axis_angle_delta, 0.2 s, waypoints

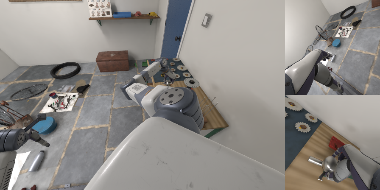R 191 -745 104, 1 0 -100, -89 -46 -1, 33, tips 14 14 124, 15 81 125, 6 43 67, -10 40 60, -21 40 55. L 623 50 144, 0 0 -100, -100 0 0, 96, tips 15 12 123, 21 -106 124, 4 -106 125, -13 -107 122, -28 -104 102. Base. Head -61 49. Camera 87 -68 662, 32 -58 -75, -88 -48 0

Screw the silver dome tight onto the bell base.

right position: 0.0 0.0 0.0; rotation: 0.01 0.02 -1.00 28.5; gripper: 1.8; thumb: 0.2 0.9 -0.1; index: 0.0 -1.1 -0.1; middle: 0.0 0.0 -0.3; ring: 0.0 0.1 -0.3; little: 0.0 0.0 -0.2
left position: 0.0 0.0 0.0
base: 0.0 0.0 0.0
head: 0.1 0.0
